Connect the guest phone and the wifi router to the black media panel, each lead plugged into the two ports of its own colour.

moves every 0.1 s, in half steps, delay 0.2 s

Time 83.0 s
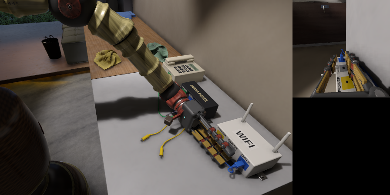C539 R556604318547514413497599514030e455519362

R481484515535510482500
R479482512535510482500
R480484511535512482500
R481484509537514482500
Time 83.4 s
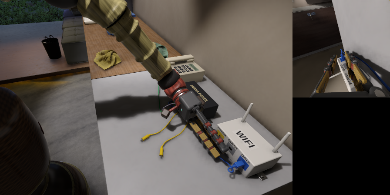C539 R552602321545529415512592537030e450508362

R481484509536514484500
R479482508534516483500
R477484507534518483500
R477484507534518485500
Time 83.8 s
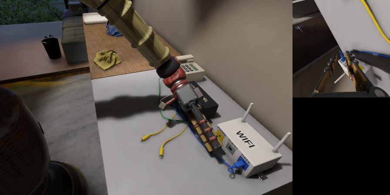C539 R549600323542544421527577557030e446498361

R477484506531520487500
R479482506531522487500
R479484506533522487500
R478484504533522487500
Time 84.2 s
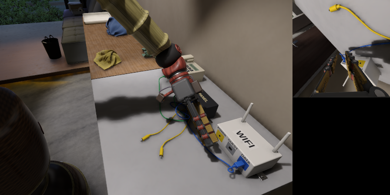C539 R544597324538557427543559568030e441490358

R478484504531524487500
R477486506531526489500
R477486506530526491500
R477488506530526491500
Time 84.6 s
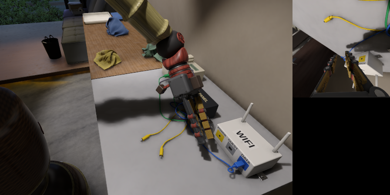C539 R540595325533570436559538571030e437483355

R477486506530528491500
R477488506530528492500
R478488504527530494500
R477492506526530496500
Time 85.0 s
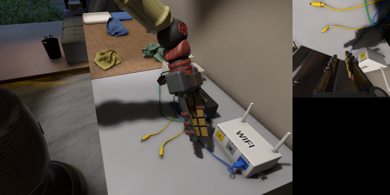C539 R536593327526580447574518564030e433477352

R477492506526530496500
R478492504526532496500
R478492504526532498500
R477494506525532499500
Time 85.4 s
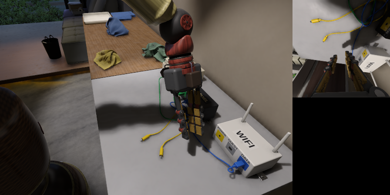C539 R532592327519589458587504549030e431473348

R475496505525532499500
R475498505525534501500
R475498505524534503500
R478500504522534503500
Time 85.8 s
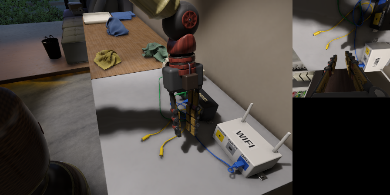C539 R528592329512595471596496528030e430471344

R478500504522534505500
R478500504521534507500
R479500506521536507500
R478504504519536508500
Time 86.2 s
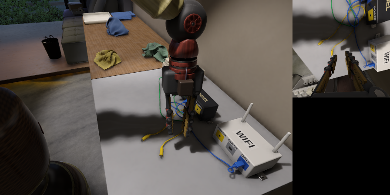C539 R523592329504599485600496503030e430470340

R478504504519536508500
R478504504518534510500
R478504504517534512500
R477504506517534514500
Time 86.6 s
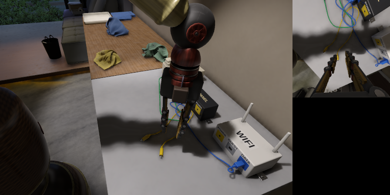C539 R519594330496600498597503477030e431471337

R478504504517536514500
R480504504516536515500
R480506504516534517500
R477508506514534517500
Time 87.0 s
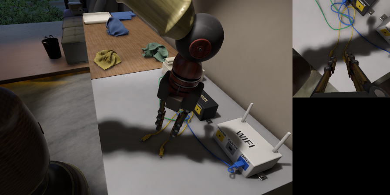C539 R515595331488599512588516455030e433473333

R479506506514534517500
R478506504513532519500
R480508504512530521500
R482510505511530520500
